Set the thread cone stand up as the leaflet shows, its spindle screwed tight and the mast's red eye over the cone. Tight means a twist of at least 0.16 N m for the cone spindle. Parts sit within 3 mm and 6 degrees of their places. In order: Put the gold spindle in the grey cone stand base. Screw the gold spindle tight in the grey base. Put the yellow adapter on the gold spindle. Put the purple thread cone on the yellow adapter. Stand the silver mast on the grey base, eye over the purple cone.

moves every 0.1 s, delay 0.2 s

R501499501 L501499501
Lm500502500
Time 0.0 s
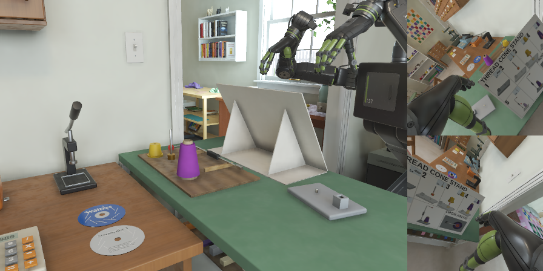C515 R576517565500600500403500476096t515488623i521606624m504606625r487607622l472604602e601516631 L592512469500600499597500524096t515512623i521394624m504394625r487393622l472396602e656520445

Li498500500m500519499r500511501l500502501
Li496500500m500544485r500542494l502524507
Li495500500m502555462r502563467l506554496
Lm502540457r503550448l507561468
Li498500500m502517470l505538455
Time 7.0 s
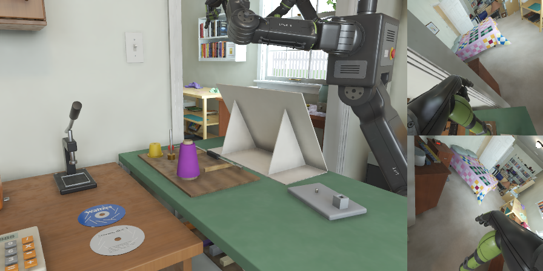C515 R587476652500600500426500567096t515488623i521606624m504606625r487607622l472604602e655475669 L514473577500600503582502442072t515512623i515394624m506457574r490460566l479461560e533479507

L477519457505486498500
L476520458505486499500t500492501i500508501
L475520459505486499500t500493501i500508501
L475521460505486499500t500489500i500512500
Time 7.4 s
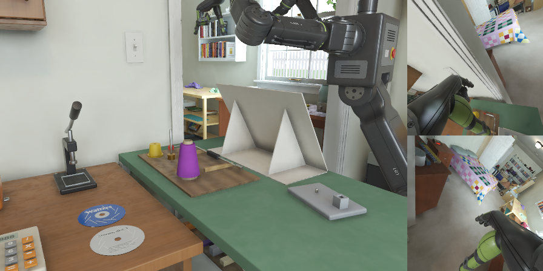C515 R587476652500600500426500567096t515488623i521606624m504606625r487607622l472604602e655475669 L504481558501599511592504462066t515508624i515398625m506457574r490460566l479461560e538482484

L474522460504486500500t500493500i500505500
L474523461504486500500t500490501i500510501m500500499r500500499l500500499
L474524462505486499500t500497500i500505500m501500500r499500500l500499500
L474525463505485499500t500490500i500511500m500500501r500500501l500500501
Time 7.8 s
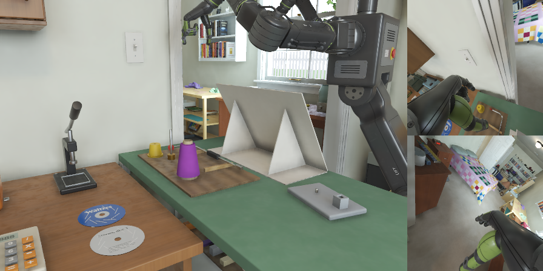C515 R587476652500600500426500567096t515488623i521606624m504606625r487607622l472604602e655475669 L492491540499598518598504482049t515497625i516410625m506457574r490460566l479461560e546486469

L475526464504485499500i500509499m500500501r500500501l500500501
L476528465505485500500t500491500i500510500
L479529469505484500500t500492500i500505500
L483527475504485499500t500494499i500508499m500500499r500500499l500500499
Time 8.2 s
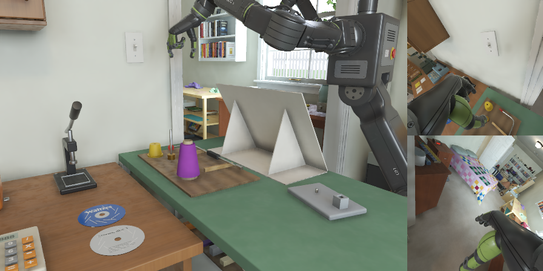C515 R587476652500600500426500567096t515488623i521606624m504606625r487607622l472604602e655475669 L480503524497597525600502504034t515488625i516421626m506457575r490460566l479461560e553487460

L489521485504488500500t501479495i502523494m500500497r500500497l500500497
L495515493503491500500t500496499i500505499m500500499r500500499l500500499
L499507497t499504501i499492502m500500501r500500501l500500501
Lt499510502
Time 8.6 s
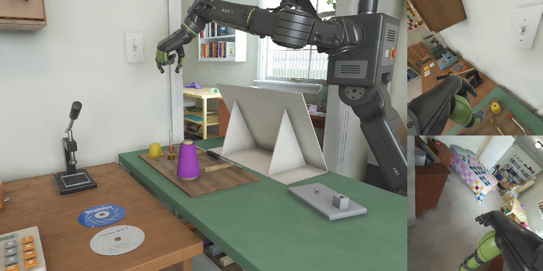C515 R586476652500600500426500567096t515488623i521606624m504606625r487607622l472604602e656475669 L471515514492595530597500525016t516476624i516434624m506457573r490460565l478461559e557486456

Li499493501
hold
hold
hold
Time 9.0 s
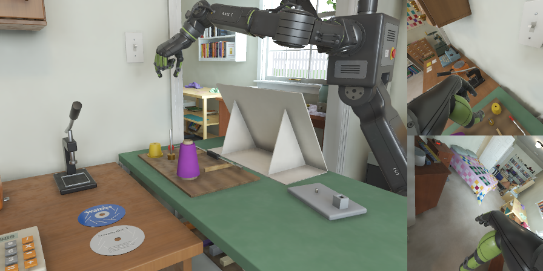C515 R587476652500600500426500567096t515488623i521606624m504606625r487607622l472604602e656475669 L470517513491595531596500529022t515479624i515427626m506457574r490460566l478461560e557486456

L503498501
L503497501
L503497500
hold
hold
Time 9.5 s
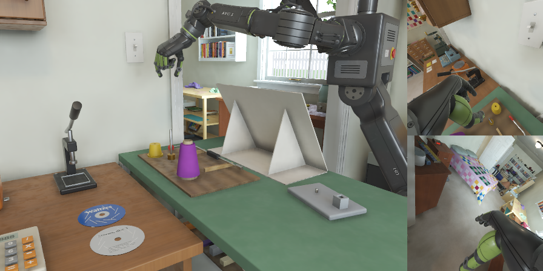C515 R587476652500600500426500567096t515488623i521606624m504606625r487607622l472604602e656475669 L471517513491595531596500529023t515480624i515427625m506457574r490460566l478461560e557486456

L501513501
L501529502
L501540503
L501545502
